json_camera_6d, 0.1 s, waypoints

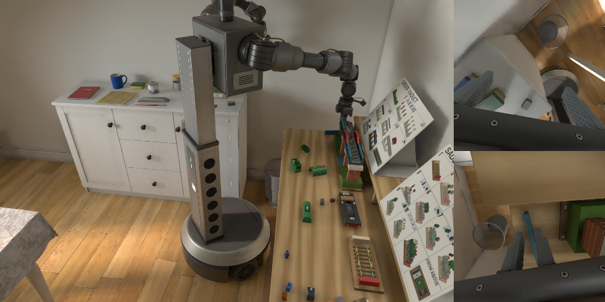R 620 -143 1759, 3 84 54, -3 54 -84, 18. L 199 -575 2090, 3 84 54, 45 47 -76, 110. Base. Camera 1716, -3 -84 -54
{"right": {"position": [0.620, -0.143, 1.759], "rotation": [0.999, -0.013, -0.043, -0.029, 0.544, -0.838], "gripper": 0.018}, "left": {"position": [0.199, -0.575, 2.090], "rotation": [0.894, -0.265, 0.361, 0.446, 0.473, -0.759], "gripper": 0.110}, "base": [0.000, 0.000, 0.000]}

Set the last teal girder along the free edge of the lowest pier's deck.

{"right": {"position": [0.581, -0.143, 1.760], "rotation": [0.999, -0.015, -0.038, -0.024, 0.545, -0.838], "gripper": 0.018}, "left": {"position": [0.199, -0.575, 2.089], "rotation": [0.894, -0.266, 0.361, 0.447, 0.474, -0.759], "gripper": 0.110}, "base": [0.000, 0.000, 0.001]}
